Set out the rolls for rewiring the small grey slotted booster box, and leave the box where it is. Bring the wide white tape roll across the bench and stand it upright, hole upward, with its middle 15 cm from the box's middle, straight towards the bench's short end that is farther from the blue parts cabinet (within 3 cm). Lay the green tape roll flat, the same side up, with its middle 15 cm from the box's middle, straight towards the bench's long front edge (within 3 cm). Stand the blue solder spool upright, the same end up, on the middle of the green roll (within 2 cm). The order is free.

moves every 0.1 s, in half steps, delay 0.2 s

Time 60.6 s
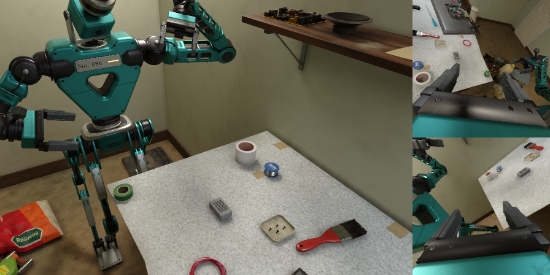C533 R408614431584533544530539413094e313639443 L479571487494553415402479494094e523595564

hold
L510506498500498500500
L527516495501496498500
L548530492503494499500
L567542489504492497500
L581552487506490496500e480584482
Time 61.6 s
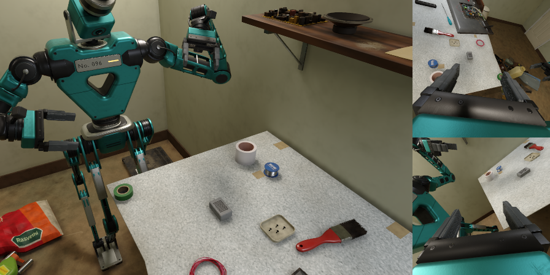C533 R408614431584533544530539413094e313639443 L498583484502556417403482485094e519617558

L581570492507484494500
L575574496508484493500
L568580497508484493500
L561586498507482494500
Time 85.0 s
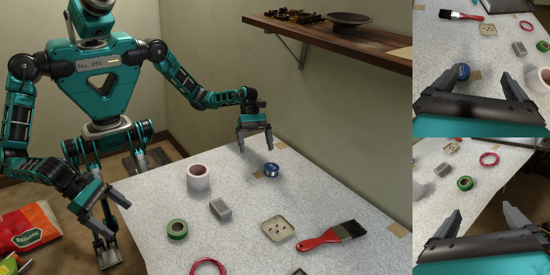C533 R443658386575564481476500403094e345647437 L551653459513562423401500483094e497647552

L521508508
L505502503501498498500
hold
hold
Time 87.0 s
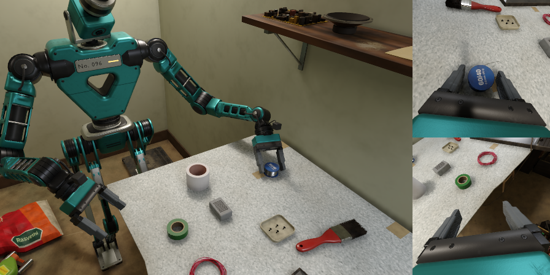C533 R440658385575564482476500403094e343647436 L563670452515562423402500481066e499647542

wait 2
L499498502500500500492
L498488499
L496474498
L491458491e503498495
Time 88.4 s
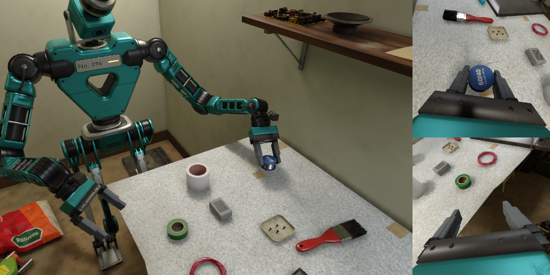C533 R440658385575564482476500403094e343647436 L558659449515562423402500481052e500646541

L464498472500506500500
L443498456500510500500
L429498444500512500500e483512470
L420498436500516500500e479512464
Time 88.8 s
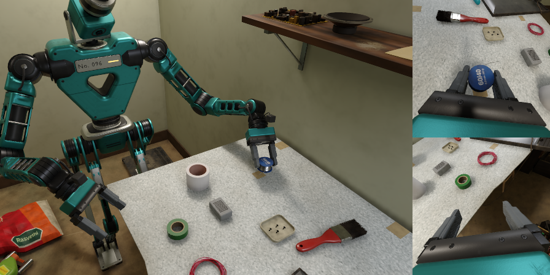C533 R440658385575564482476500403094e343647436 L555659446513562423401500483052e499647540

L416496434499518502500e483508461
L416496434499518502500e484506459
L414496433498518499500e485504457
L414496433500520500500e484502455
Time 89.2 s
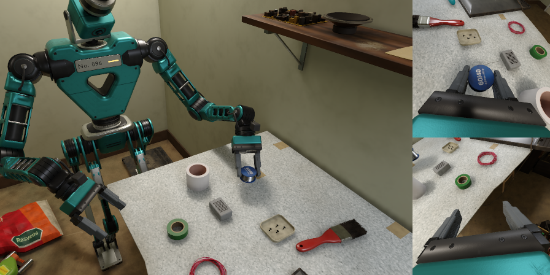C533 R440658385575564482476500403094e343647436 L536658430503562422400500496052e496649532

L415496436500520500500
L413496435500520500500
L414498433500520500500
L416496434500518500500e477494445
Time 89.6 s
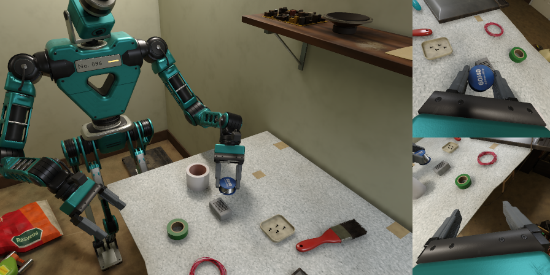C533 R440658385575564482476500403094e343647436 L517658416491562422401500511052e492649522

L415496436499518502500e471492444
L415498436499518502500e473488445
L419500438498516499500e475486446
L429506444498514499500e473488454
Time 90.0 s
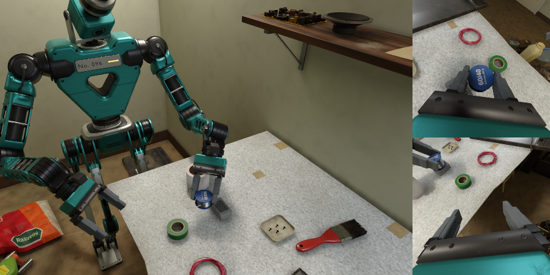C533 R440657385575564481476500403094e343647436 L498657401480562424403499525052e488648510

L442512455500510500500
L459520470500506500500
L475524482500504500500
L488524492
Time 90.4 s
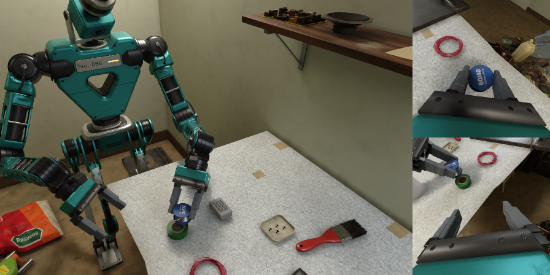C533 R440658385575564482476500403094e343647436 L483659390473562426406500534052e482645500

L495520497
L499516502
L500510500
hold
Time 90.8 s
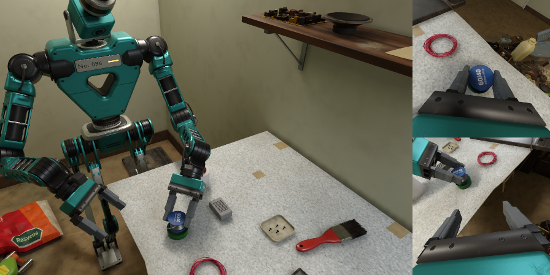C533 R440658385575564482476500403094e343647436 L481664388472562427406500535052e480645498

L500502500500500500526
hold
hold
hold
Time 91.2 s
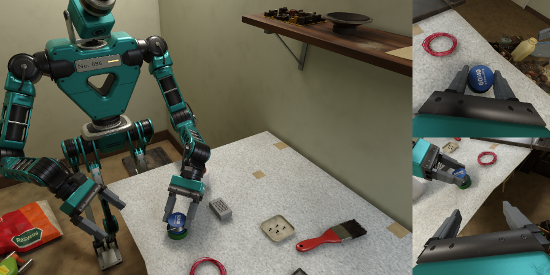C533 R440658385575564482476500403094e343647436 L481665388472562427406500535059e480645499

hold
hold
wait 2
L503482508500500500516
L506462516
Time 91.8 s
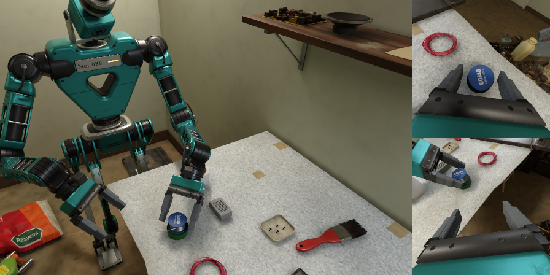C533 R440658385575564482476500403094e343647436 L481665388472562427406500535078e480645499

L511440527
L514428540e519502516
L519424549e522502519
L520428551e526498521
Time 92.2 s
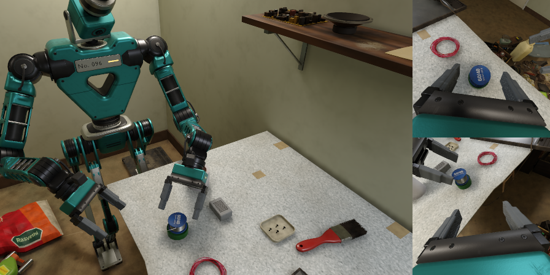C533 R440658385575564482476500403094e343647436 L483655393472562427406500535094e482645501

L518444546e523496517
L513462533
L506482516
L502494505
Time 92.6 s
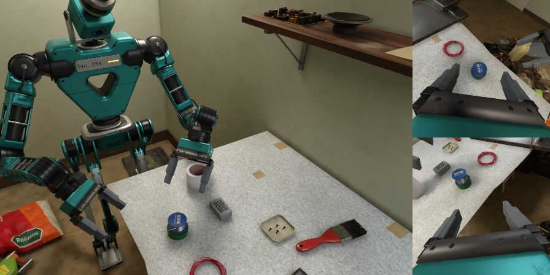C533 R440658385575564482476500403094e343647436 L487642403472562427406500535094e487645505

hold
L500500500
hold
hold
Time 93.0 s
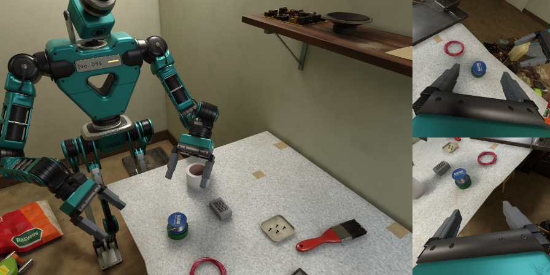C533 R440658385575564482476500403094e343647436 L487640404472562427406500535094e488645506

hold
hold
hold
hold
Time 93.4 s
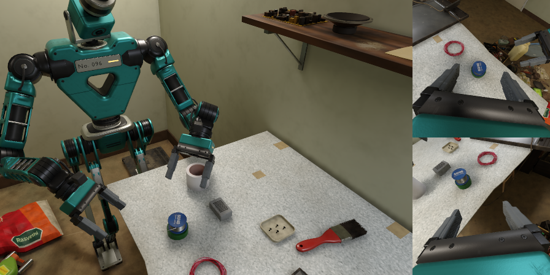C533 R440658385575564482476500403094e343647436 L487640404472562427406500535094e488645506

hold
hold
hold
hold
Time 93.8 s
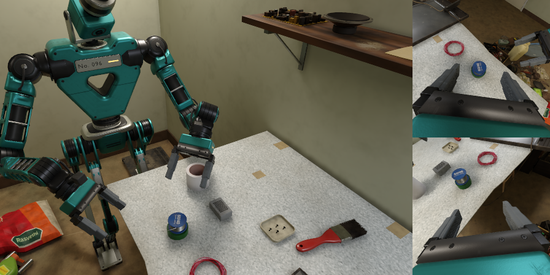C533 R440658385575564482476500403094e343647436 L487640404472562427406500535094e488645506

done
